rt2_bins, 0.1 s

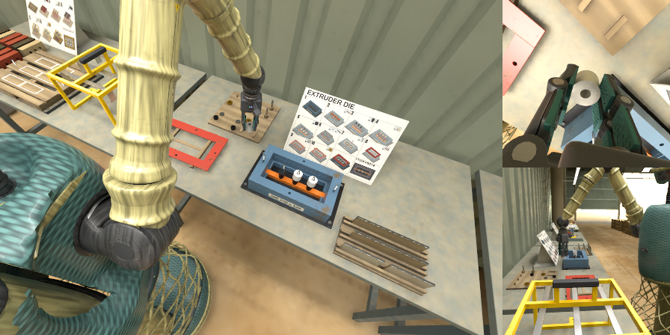R 654 -334 156, 0 0 -100, 24 -97 0, 31. Base. Camera -53 -471 863, 57 9 -82, 23 -97 5

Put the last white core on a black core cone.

0 117 114 132 128 128 119 254 128 128 128
